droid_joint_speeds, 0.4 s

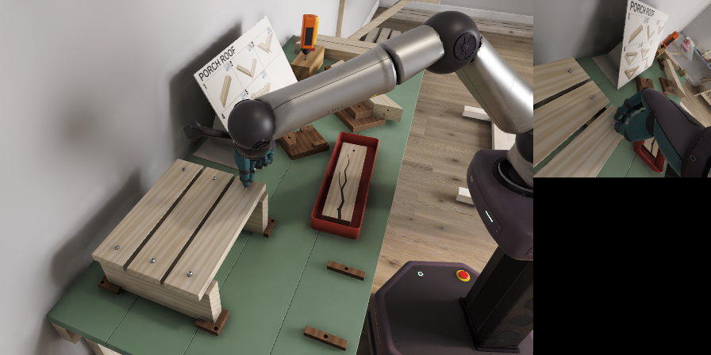R joints -6 53 20 53 131 -89 -62, 679 60 151, 4 5 -100, 0 -100 -5, 0, tips 15 38 124, 24 54 125, 6 52 125, -10 41 62, -22 40 56. Torso joints 602. Base. Camera 608 679 721, 3 -74 -67, -100 -5 0

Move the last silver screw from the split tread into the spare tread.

[-0.02, 0.05, -0.01, -0.05, -0.02, -0.04, -0.02, 1.00, 0.000, 0.000, 0.000, 0.000, 0.000, 0.000, 0.000, 0.000, 0.000, 0.000, 0.000, 0.000, 0.000, 0.000, 0.000, 0.000, 0.000, 0.000, 0.000]
